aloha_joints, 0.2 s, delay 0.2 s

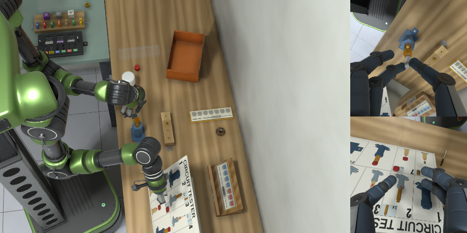R joints 30 -11 132 145 99 50, 321 -431 1097, 0 0 -100, 5 100 0, 42, tips 0 -30 145, 12 29 147, -12 29 146. L joints -52 7 107 -37 -95 -122, 401 -86 1061, 0 0 -100, 96 26 0, 15, tips 0 10 146, 12 -32 147, -12 -11 148. Torso joints 808. Camera 96 -885 2705, 24 38 -89, 89 -46 4
[-0.911, 0.118, 1.868, -0.637, -1.653, -2.130, 0.12, 0.000, 0.010, 0.146, 0.012, -0.032, 0.147, -0.012, -0.011, 0.148, 0.519, -0.184, 2.306, 2.522, 1.727, 0.877, 0.33, 0.000, -0.030, 0.145, 0.012, 0.029, 0.147, -0.012, 0.029, 0.146, 0.808]

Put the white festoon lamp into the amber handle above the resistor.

[-0.880, 0.119, 1.841, -0.576, -1.639, -2.118, 0.00, 0.000, 0.008, 0.146, 0.012, -0.033, 0.147, -0.012, -0.005, 0.146, 0.520, -0.184, 2.307, 2.523, 1.727, 0.877, 0.33, 0.000, -0.030, 0.145, 0.012, 0.030, 0.147, -0.012, 0.028, 0.146, 0.808]
